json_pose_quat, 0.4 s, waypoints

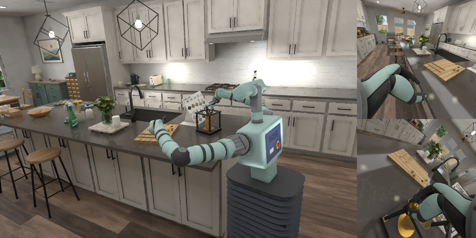R 595 -341 204, 0 0 -100, 96 27 0, 13, tips 12 26 104, 20 52 105, 5 52 104. L 560 300 251, 18 -75 -64, -97 -23 0, 13, tips 13 -21 104, 13 -58 106, 6 -37 62. Base. Camera -469 1227 786, 64 -70 -31, -75 -66 -6
{"right": {"position": [0.595, -0.341, 0.204], "rotation": [0.001, -0.603, -0.798, 0.002], "gripper": 0.013, "thumb": [0.012, 0.026, 0.104], "index": [0.020, 0.052, 0.105], "middle": [0.005, 0.052, 0.104]}, "left": {"position": [0.560, 0.300, 0.251], "rotation": [0.261, 0.709, -0.564, 0.332], "gripper": 0.013, "thumb": [0.013, -0.021, 0.104], "index": [0.013, -0.058, 0.106], "middle": [0.006, -0.037, 0.062]}, "base": [0.000, 0.000, 0.000]}

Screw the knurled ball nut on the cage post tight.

{"right": {"position": [0.596, -0.339, 0.204], "rotation": [0.002, -0.871, -0.492, -0.001], "gripper": 0.000, "thumb": [0.015, 0.037, 0.101], "index": [0.019, 0.046, 0.103], "middle": [0.005, 0.048, 0.103]}, "left": {"position": [0.561, 0.300, 0.250], "rotation": [0.263, 0.706, -0.568, 0.331], "index": [0.014, -0.057, 0.106]}, "base": [0.000, -0.001, -0.001]}
